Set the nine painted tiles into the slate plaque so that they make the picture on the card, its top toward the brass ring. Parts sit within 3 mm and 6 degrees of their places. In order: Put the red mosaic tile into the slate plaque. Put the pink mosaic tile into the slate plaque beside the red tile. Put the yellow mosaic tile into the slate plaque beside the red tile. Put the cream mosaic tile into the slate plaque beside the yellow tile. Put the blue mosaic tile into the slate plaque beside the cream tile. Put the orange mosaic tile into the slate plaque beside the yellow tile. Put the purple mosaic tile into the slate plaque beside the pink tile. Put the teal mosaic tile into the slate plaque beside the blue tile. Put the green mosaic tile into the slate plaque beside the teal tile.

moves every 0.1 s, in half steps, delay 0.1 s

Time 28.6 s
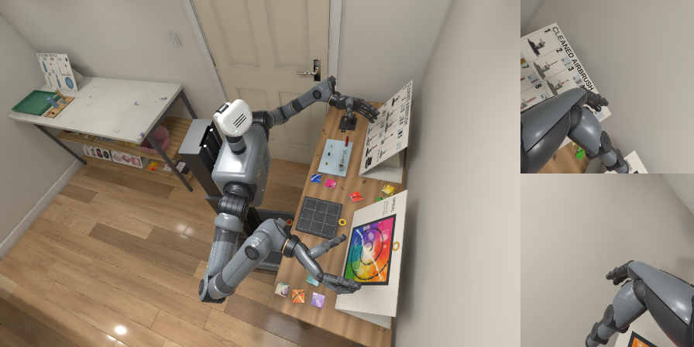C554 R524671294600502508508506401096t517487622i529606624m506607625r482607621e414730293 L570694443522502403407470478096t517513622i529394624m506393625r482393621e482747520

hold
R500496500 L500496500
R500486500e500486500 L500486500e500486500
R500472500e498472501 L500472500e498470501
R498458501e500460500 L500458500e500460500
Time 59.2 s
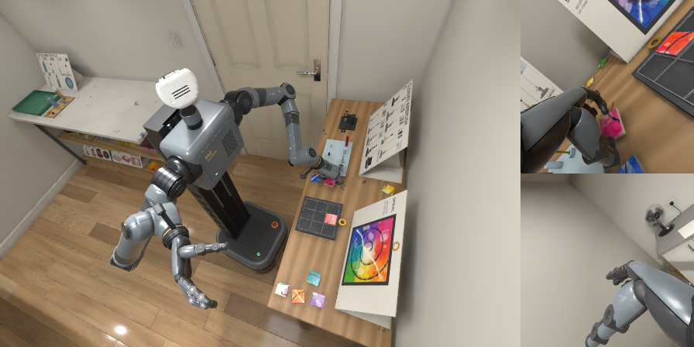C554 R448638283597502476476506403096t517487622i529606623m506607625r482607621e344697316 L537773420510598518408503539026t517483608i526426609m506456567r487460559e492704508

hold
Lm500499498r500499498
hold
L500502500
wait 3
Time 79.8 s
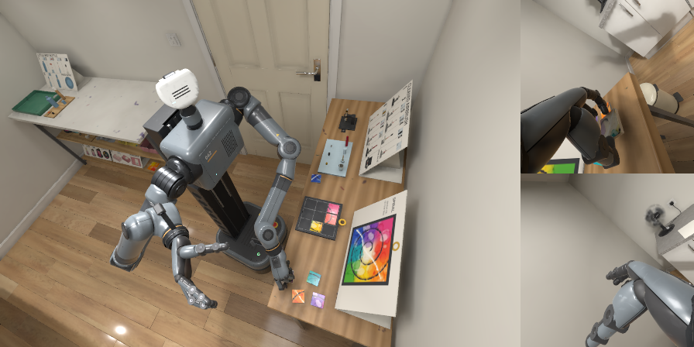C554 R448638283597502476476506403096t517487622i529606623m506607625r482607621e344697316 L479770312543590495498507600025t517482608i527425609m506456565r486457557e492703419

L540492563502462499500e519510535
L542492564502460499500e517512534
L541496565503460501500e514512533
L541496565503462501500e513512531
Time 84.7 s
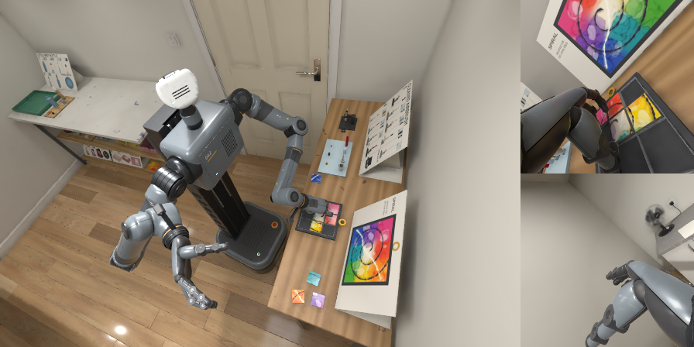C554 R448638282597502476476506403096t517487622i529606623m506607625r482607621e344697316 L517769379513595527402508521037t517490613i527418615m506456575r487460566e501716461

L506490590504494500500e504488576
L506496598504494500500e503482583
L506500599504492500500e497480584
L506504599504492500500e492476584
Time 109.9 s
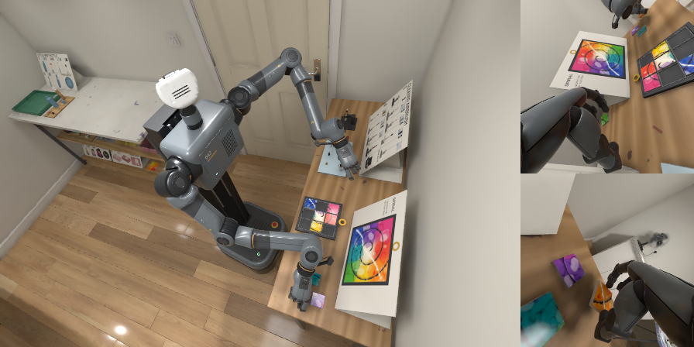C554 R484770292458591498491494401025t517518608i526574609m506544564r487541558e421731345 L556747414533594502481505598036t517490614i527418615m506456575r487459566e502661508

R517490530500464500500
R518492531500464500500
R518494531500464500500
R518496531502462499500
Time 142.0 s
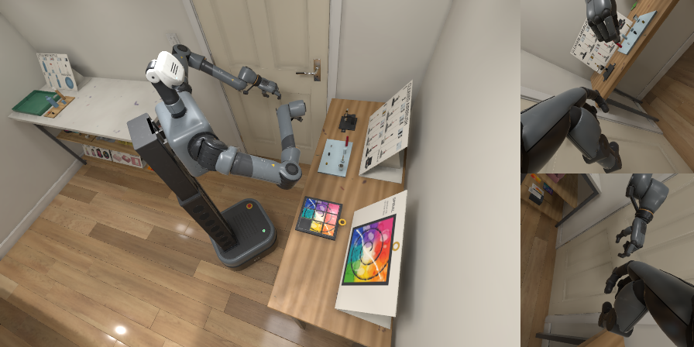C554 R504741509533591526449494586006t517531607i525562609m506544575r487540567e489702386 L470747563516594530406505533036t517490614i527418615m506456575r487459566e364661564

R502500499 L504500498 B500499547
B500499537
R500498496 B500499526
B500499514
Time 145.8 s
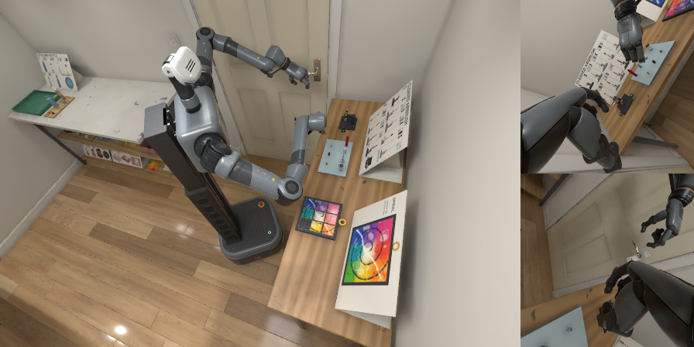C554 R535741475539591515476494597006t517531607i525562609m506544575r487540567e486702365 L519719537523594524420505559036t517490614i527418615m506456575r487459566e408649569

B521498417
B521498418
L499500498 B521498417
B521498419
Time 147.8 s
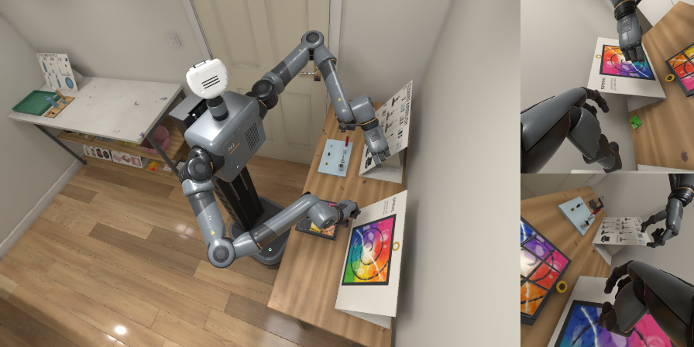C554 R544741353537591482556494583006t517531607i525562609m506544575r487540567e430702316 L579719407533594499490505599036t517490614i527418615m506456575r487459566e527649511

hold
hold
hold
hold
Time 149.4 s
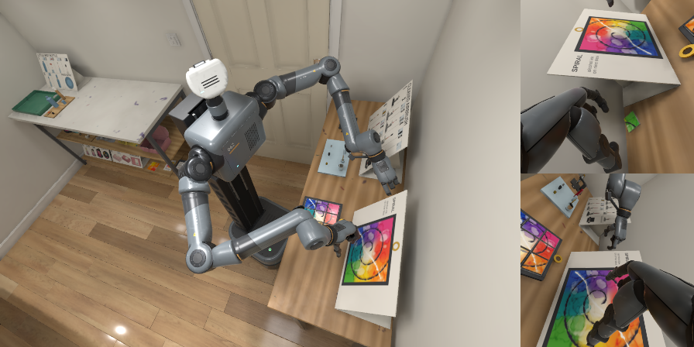C554 R536727326533591474572494569065t517491623i529603624m506544575r487540567e415693309 L589748392539592501484505599036t517490614i527418615m506456575r487459566e541671492

R464458426498516501500 L527566464498494492500e504562454
R465464437499514503500t500499500 L526566467499496494500e499564453
R469468446501514502500 L523564469500496496500
R476476460500510500500 L518552478500496496500
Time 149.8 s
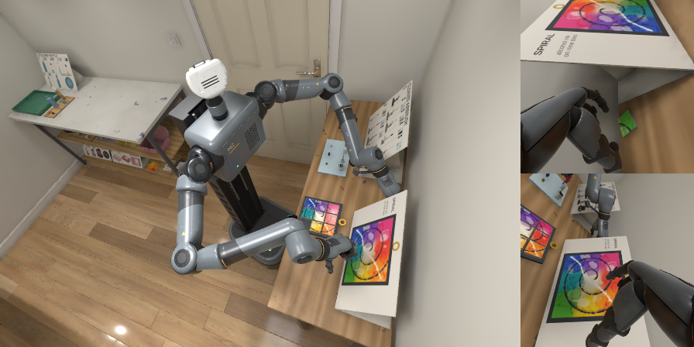C554 R527717308529591470580494559071t517487622i529605624m506544575r487540567e407687307 L596765383544590503481506598036t517490614i527418615m506456575r487459566e543684482

R482484473500508500500 L513536485500498496500
R488490486 L506520495
L501506497
L500500500499500498500
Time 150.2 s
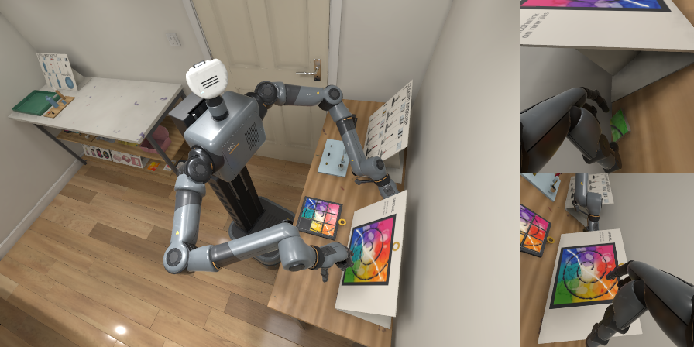C554 R523714302527591468584494554071t517487622i529605624m506544575r487540567e403684306 L599773380546589504480506598036t517490614i527418615m506456575r487459566e541692476

hold
hold
hold
L504504494500502500500
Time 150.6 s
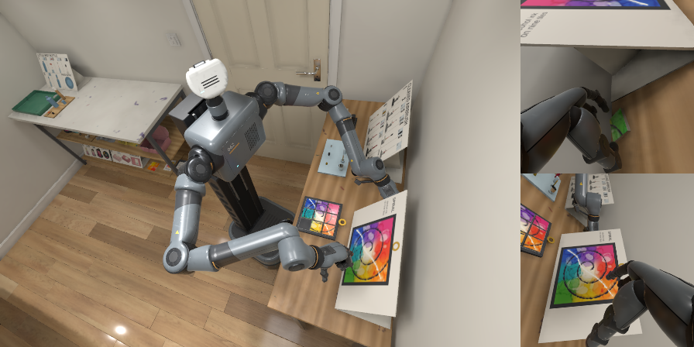C554 R523714302527591468584494554071t517487622i529605624m506544575r487540567e403684306 L599773380547588503480507598036t517490614i527418615m506456575r487459566e541693476

L506510490500506500500
L505518493
L503522496
L500520500
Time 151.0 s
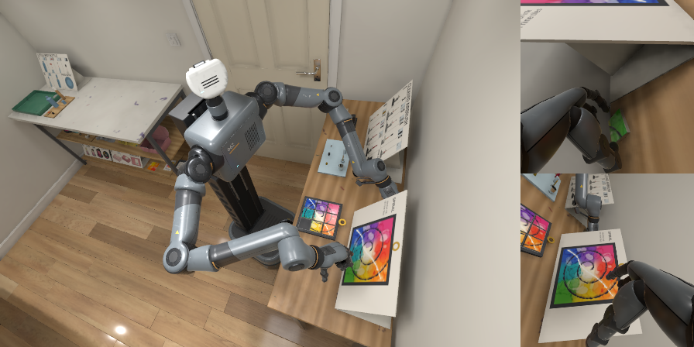C554 R523714302527591468584494554071t517487622i529605624m506544575r487540567e403684306 L600775378547588502482507598036t517490614i527418615m506456575r487459566e541694474

L501514502
L498508501
L498506501
Lt502497496i500503496
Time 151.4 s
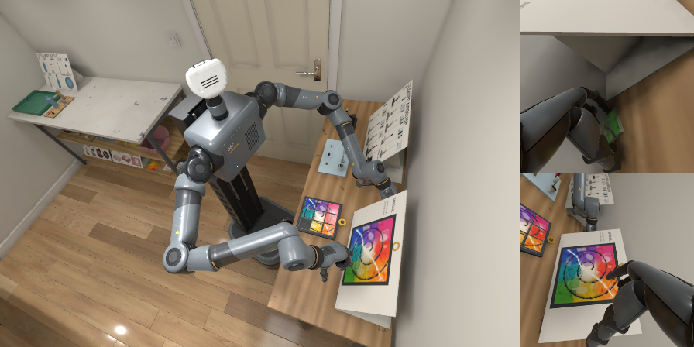C554 R523713302527591468584494554071t517487622i529605624m506544575r487540567e403684306 L600778378547588502482507598036t516490613i527418615m506456575r487459566e540696473

Lt502495494i500505494
hold
Lt500496498i499504498
Lt500495499i500504499
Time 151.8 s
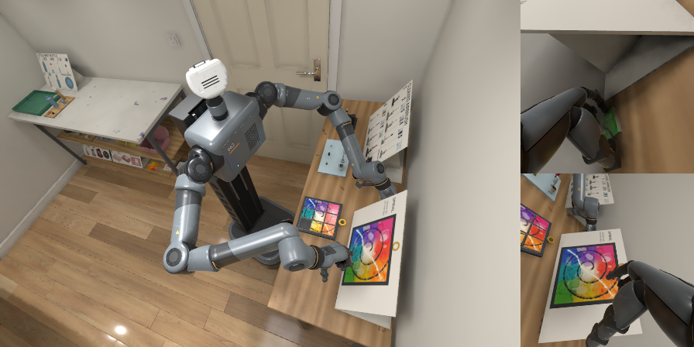C554 R523714302527591468584494554071t517487622i529605624m506544575r487540567e403684306 L600779378547588502482507598030t517485608i527422609m506456575r487459566e540697473

Lt500495500i500505500
Lt500498500i500501500
Li500502499
Lt501497499i500504499m500500497r500500498
Lt501496499r500500497
L500500500m500500497
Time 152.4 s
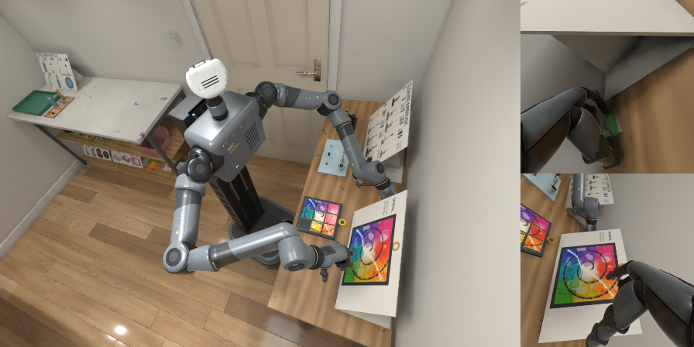C554 R523714302527591468584494554071t517487622i529605624m506544575r487540567e403684306 L600779378547588502482507598026t517482608i527425609m506456574r487459566e540697473

L500492500t501495499i500505499m500500497r500500497
L499484503t500494499i499506499m500500497r500500497
L493476512500502500500i499507498m500500497
L482472527500504500500t500493499m500500497r500500497
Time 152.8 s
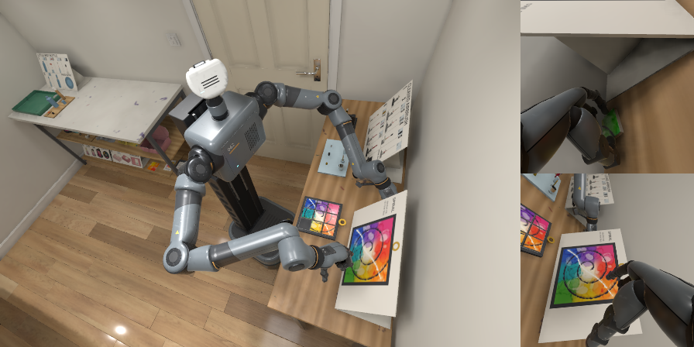C554 R523714302527591468584494554071t517487622i529605624m506544575r487540567e403684306 L600777378547588502482507598025t517482608i527425609m506456570r487459562e540696474

L467470545500508500500t501492498i499508497m500500497
L453470559500510500500
L440472568500510500500m500500497r500499498
L427476569500512500500
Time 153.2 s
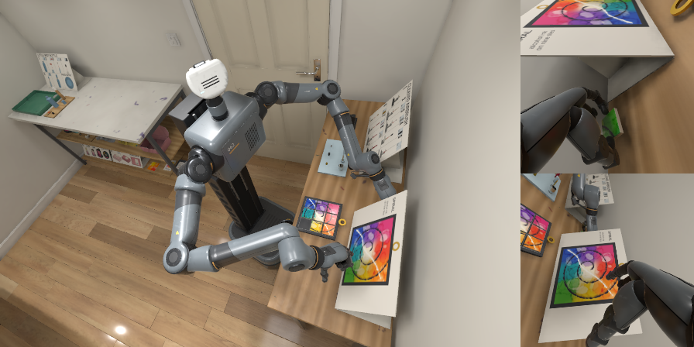C554 R523714302527591468584494554071t517487622i529605624m506544575r487540567e403684306 L593771387547588500487507599025t516482608i526426609m506456566r487459559e540690486

L416482561500512500500
L407486546501512502500m500499499r500499499e475472563
L400494522501512502500e482482540
L396500497500512500500
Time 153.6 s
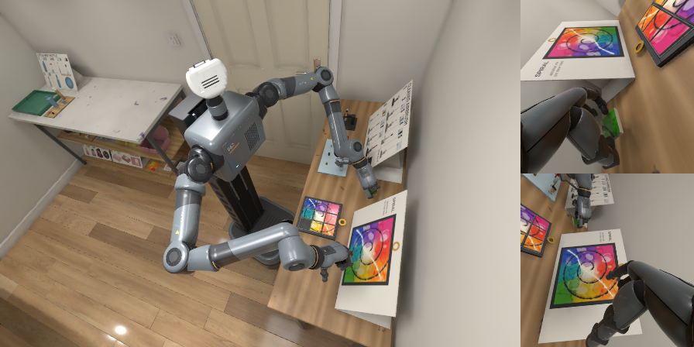C554 R523713302527591468584494554071t517487622i529605624m506544575r487540567e403684306 L576767400547588496495507600025t516482608i526426609m506456564r487458558e535684503

L396506478500512500500
L399506463501512502500
L404506454501512502500
L406506450500512500500
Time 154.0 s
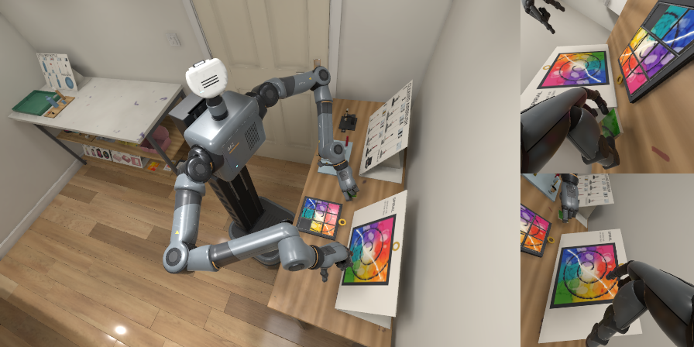C554 R523714302527591468584494554071t517487622i529605624m506544575r487540567e403684306 L554767396546588491504508600026t516482608i526426609m506455564r486458557e533687504

L407506447500512500500
L407504447500512500500e510536453
L406502448500512500500
L406500448501512502500
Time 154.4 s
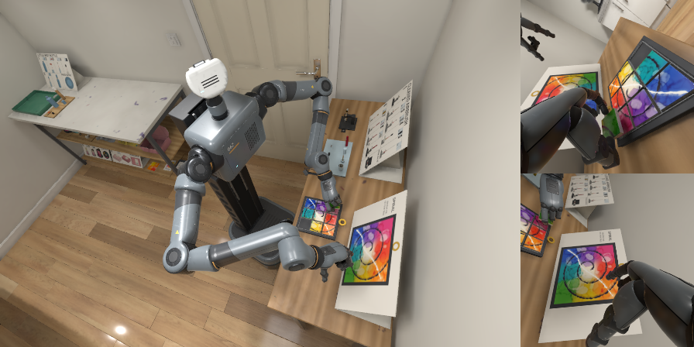C554 R523714302527591468584494554071t517487622i529605624m506544575r487540567e403684306 L534768384545588487513507599026t516482608i526426609m506455564r486458557e534696496

L406500448501510502500
R500500500 L409500451500506500500
L416502456
L427504465e487538446
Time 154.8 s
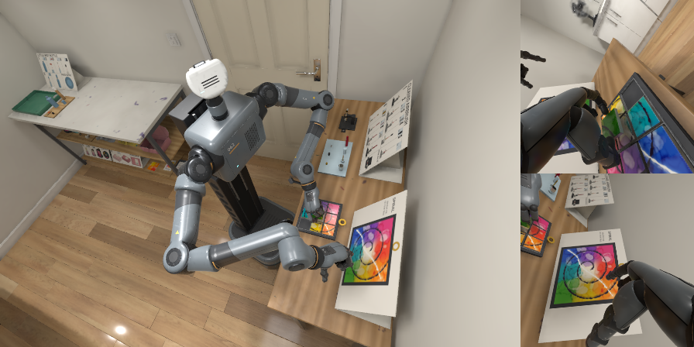C554 R523714302527591468584494554071t517487622i529605624m506544575r487540567e403684306 L514768373544588485520507598026t516482608i526426609m506455564r486458557e534705484

L445504474
L463506480
L481504489
hold
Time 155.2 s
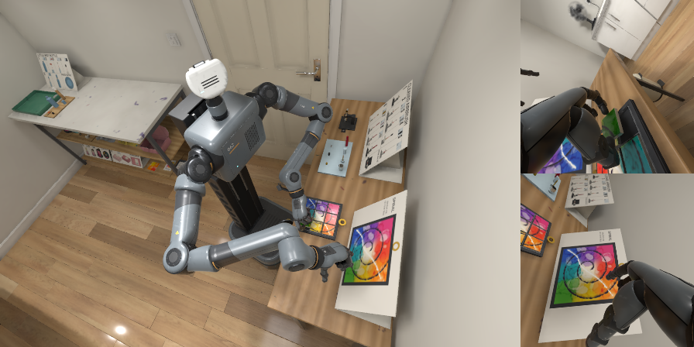C554 R523714302527591468584494554071t517487622i529605624m506544575r487540567e403684306 L502769367544588485520507598026t516482608i526426609m506455564r486458557e531712474

hold
L501500502
hold
hold
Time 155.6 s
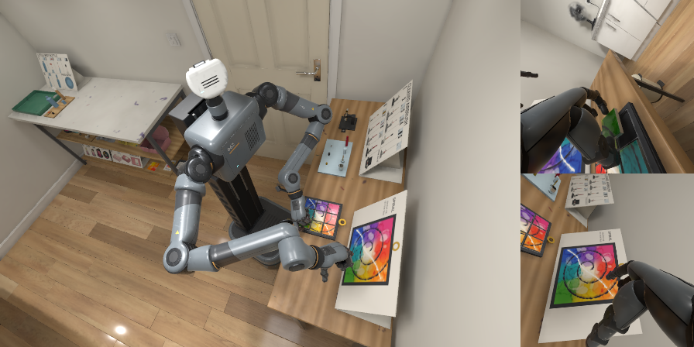C554 R523714302527591468584494554071t517487622i529605624m506544575r487540567e403684306 L501769366544588484520507598026t516482608i526426609m506455564r486458557e531713473

hold
L500512504502502513500
L500524509504502522500t502492498r500499499
L502524508504502518500
L501518502
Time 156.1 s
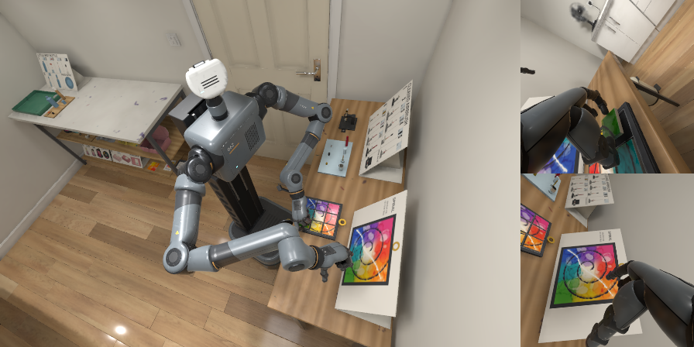C554 R523714302527591468584494554071t517487622i529605624m506544575r487540567e403684306 L500772367537592485520507598026t517482608i526426609m506455564r486457557e531712475

L500514500
L498510501t501494499i499506498
Lt501498500i500502500
L500502500t500501500i500499500
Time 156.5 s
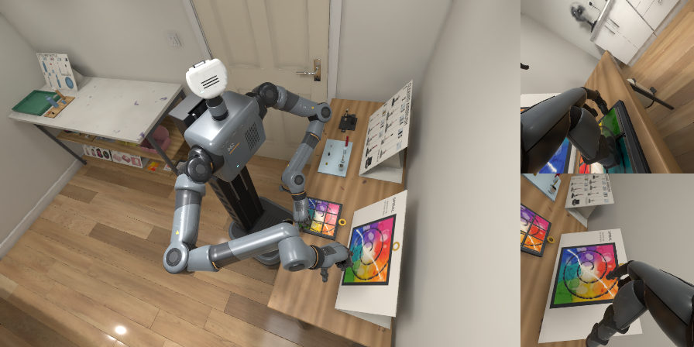C554 R523714302527591468584494554071t517487622i529605624m506544575r487540567e403684306 L500775368534593486521507598026t517482608i526426609m506455564r486457556e530713476

Lt500502500i500498500
Lt500503501i500497500
Lt500504501i500497500
Lt500504502i500497500
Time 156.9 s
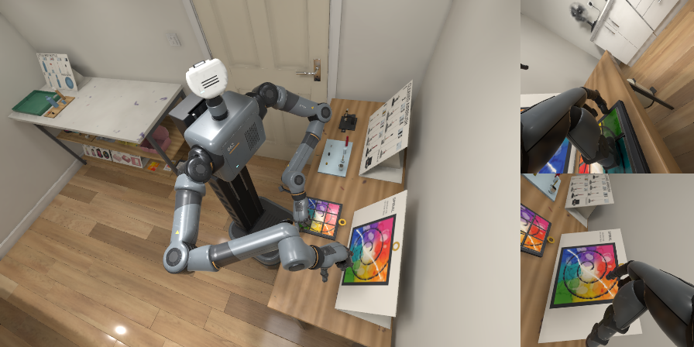C554 R523714302527591468584494554071t517487622i529605624m506544575r487540567e403684306 L500776368533593486521507598027t517483608i527424610m506455564r486457556e531713476

Lt501504502
Li500499500
Lt501504501
L501502502
L501494502t501504501
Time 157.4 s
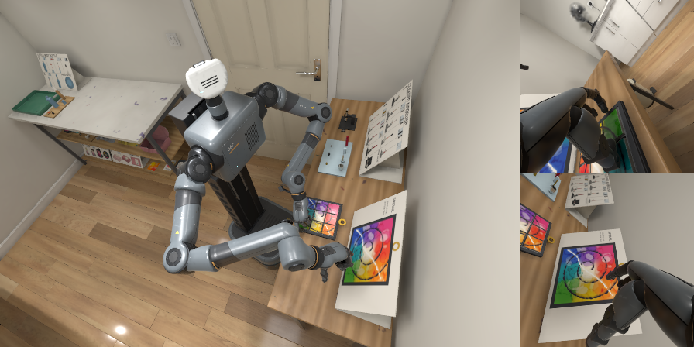C554 R523714302527591468584494554071t517487622i529605624m506544575r487540567e403684306 L500775367534593486521507598031t516485609i527421610m506455564r486457556e531713475

L501482502t501506505i500497504m500500502r500501502
L503464501496496502500t501506506i500496506m500501505r500502505
L501446502494492505500t500501503i500498504m500500506r500503506
L499426503490488507500t499503506i500494508m500500506r500502507e509482513
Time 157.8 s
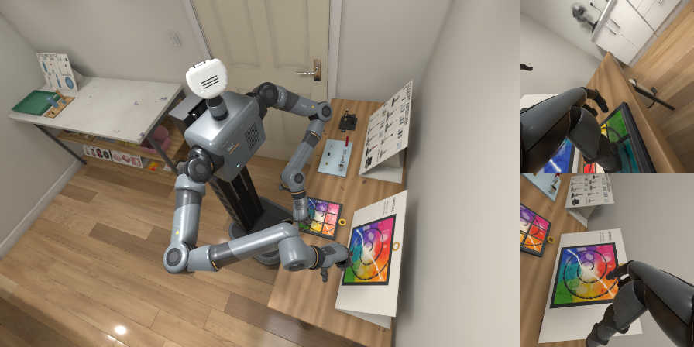C554 R523714302527591468584494554071t517487622i529605624m506544575r487540567e403684306 L501771368533593486520508598038t517491613i527418613m506456566r487458558e531711476

L500410500487484509500t500507509i501490510m500500506r500501505e512480514
L501408502487484509500t500514509i501488509r500500504
L501416502488486508500t500515504i501486504m500500503
L500434500492488506500t500512500i501489500
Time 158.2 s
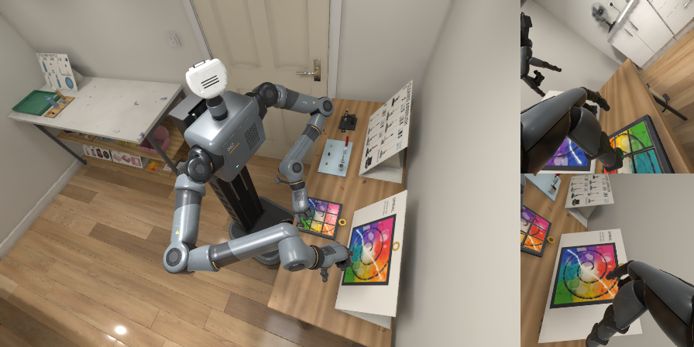C554 R523714302527591468584494554071t517487622i529605624m506544575r487540567e403684306 L501754368529594481508518598052t517500623i528407624m506456573r487460565e533708479

L500456500494492505500t500508498i501492498m500500501
L500476500496496502500
hold
hold
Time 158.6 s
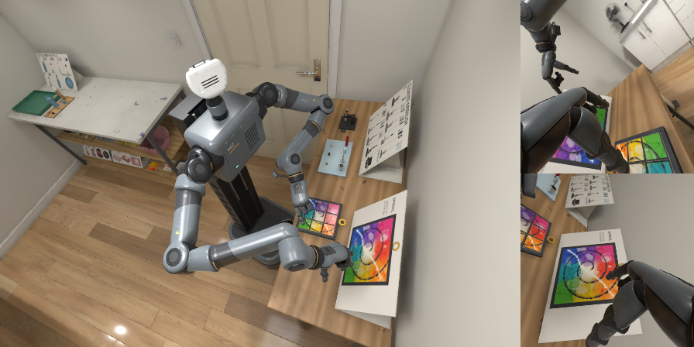C554 R523714302527591468584494554071t517487622i529605624m506544575r487540567e403684306 L501743368527594478502523597069t517512622i529398625m506456575r487460566e534707480

hold
hold
hold
hold
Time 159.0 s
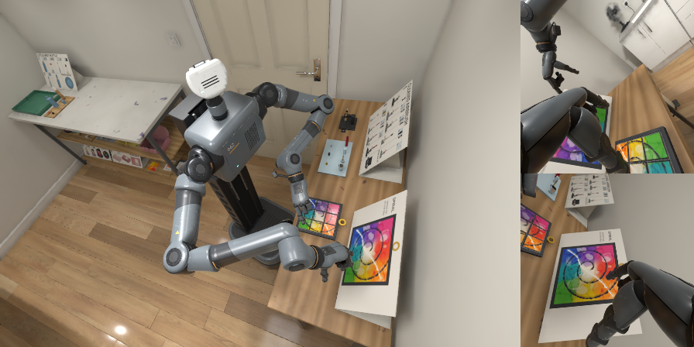C554 R523714302527591468584494554071t517487622i529605624m506544575r487540567e403684306 L501743368527594478501523597069t517513622i529399625m506456575r487460566e534707480

hold
hold
hold
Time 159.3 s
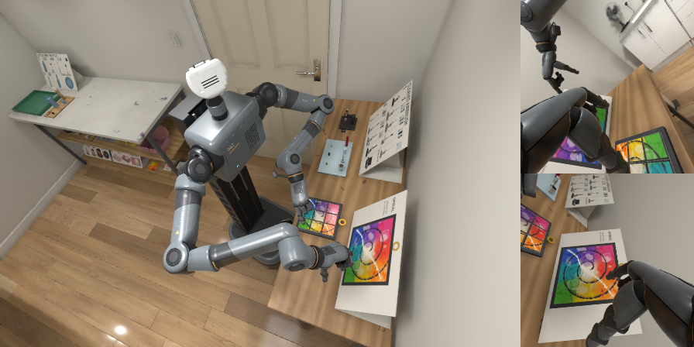C554 R523714302527591468584494554071t517487622i529605624m506544575r487540567e403684306 L501743368527594478501523597069t517513622i529399625m506456575r487460566e534707480

hold
hold
hold
hold
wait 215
done
